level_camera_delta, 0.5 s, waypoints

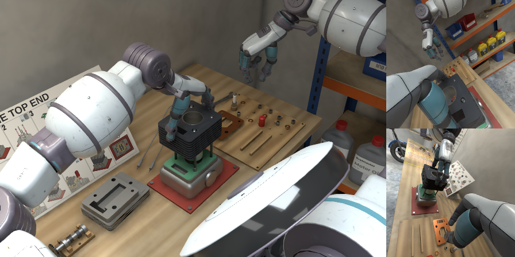R 178 741 1116, -1 100 1, -99 -1 -16, 7, tips 22 38 153, 23 78 155, 8 54 93. L -19 742 907, 0 100 -1, -65 -1 -76, 119, tips 22 16 150, 30 -137 149, 6 -136 151. Base. Camera 1786, -1 65 76, 100 1 0

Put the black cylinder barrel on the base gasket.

R500499499500500500501t500499500i500500500m500500500 L499555498500500500498t499474504i499520506m500513502 B500500500
